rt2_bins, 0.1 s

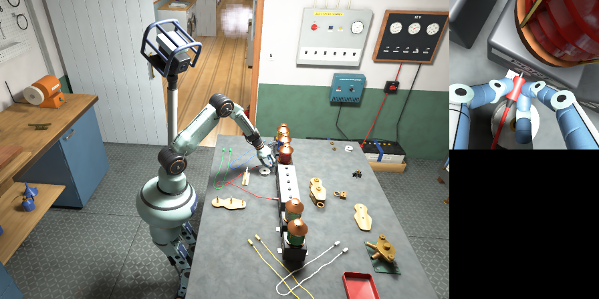R 525 310 49, 53 -6 -84, -2 -100 6, 6, tips 0 -23 145, 6 1 147, -4 2 146. Base. Camera 352 -1206 1196, -7 82 -57, 100 9 1

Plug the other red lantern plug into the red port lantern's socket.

0 128 128 128 128 128 128 218 128 128 128 128 128 128 128 128 128 128 128 128
